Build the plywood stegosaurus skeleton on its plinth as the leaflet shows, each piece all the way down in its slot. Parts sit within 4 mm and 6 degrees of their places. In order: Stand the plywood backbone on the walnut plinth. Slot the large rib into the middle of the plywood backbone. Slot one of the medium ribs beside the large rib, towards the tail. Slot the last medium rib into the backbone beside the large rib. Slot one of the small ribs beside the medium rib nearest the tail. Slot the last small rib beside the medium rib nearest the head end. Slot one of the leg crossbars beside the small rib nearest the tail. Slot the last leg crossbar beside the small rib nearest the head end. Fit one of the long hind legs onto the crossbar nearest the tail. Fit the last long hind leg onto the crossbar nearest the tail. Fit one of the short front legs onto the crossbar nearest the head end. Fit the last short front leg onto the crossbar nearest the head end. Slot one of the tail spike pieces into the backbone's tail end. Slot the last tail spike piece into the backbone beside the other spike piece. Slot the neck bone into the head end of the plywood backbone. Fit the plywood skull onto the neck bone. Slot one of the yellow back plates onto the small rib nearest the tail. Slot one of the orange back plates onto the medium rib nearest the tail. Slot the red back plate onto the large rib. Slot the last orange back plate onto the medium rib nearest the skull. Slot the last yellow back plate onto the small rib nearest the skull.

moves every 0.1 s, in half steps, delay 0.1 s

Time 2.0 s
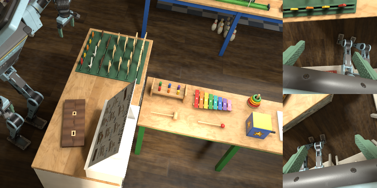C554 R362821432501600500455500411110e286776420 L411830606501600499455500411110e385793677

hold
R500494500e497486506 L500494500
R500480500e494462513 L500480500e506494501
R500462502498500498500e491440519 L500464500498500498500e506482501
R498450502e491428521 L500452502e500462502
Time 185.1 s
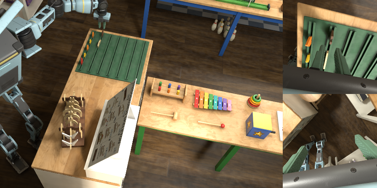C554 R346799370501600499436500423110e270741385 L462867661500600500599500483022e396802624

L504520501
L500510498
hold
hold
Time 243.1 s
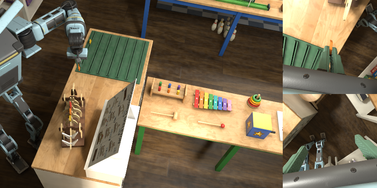C554 R346799370501600499436500423110e270741385 L438833533501600501400501498005e427790605

L493472394498494500500e578466401
L494472394500496500500
L494470394500496500500
L494472394498496500500
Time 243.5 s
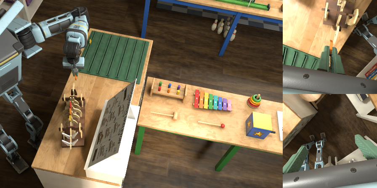C554 R346799370501600499436500423110e270742385 L436827509500600501400500495005e442783582

L494472394498496500500
L494474400500496500500
L494476408500496500500
L495484426498496500500e507480428
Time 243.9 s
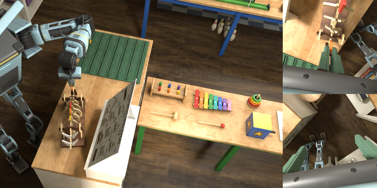C554 R346799370501600499436500423110e270742385 L435820487500600501400500492005e448777558

L496496449e502486450
L498518473e502500476
L499538492
L500540500
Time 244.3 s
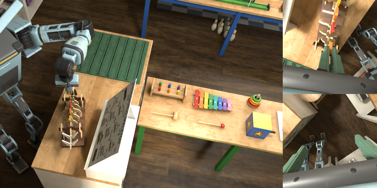C554 R346799370501600499436500423110e270742385 L434822477500600500400500490005e449777552

L500532500
L500520500
hold
hold
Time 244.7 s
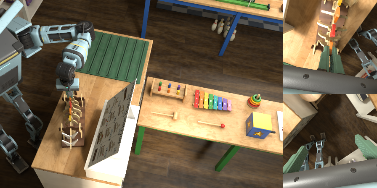C554 R346799370501600499436500423110e270741385 L434828477500600500400500490005e449779552

hold
L502504502
L503508505
L501512504
L500514500
